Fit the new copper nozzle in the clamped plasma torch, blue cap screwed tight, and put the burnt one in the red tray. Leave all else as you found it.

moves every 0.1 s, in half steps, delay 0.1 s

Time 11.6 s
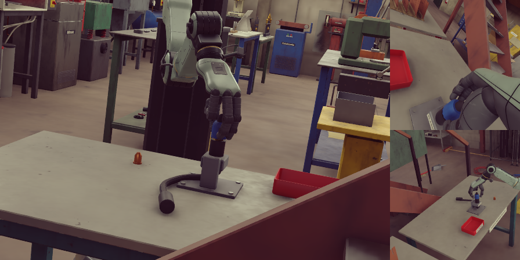C512 R522580621501600500529500404043t519525648i531587650m508588650r487548579e494561723

R502502500500578502500
R500502500500580502500
R500500500500580502500
R502500500502580502500
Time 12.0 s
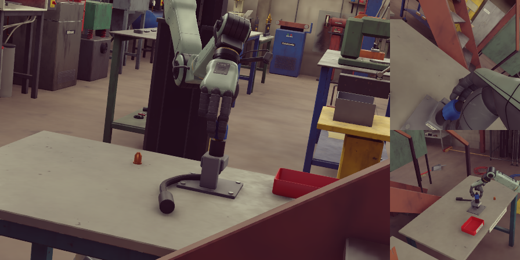C512 R522580621501600500469500405043t519525648i531587650m508588650r487548579e503562726

R502500500502580502500
R502500500500574504500
R500498500500564504500
R500498500502556502500
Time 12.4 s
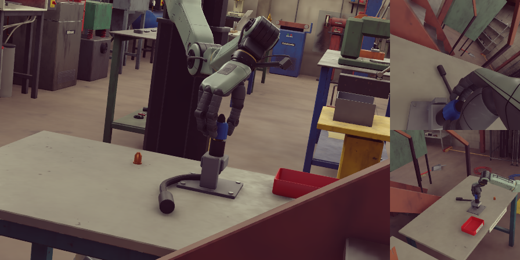C512 R522580621501600499422500437043t519525648i531587650m508588650r487548579e512551721

R500500500502550500500t500502500i500497500m500497500
R500500500502542500500t500505500i500495500m500495500
R502498500500534500500t500509500i500495500m500495500
R502498500500530500500t500504500i500495500m500495500
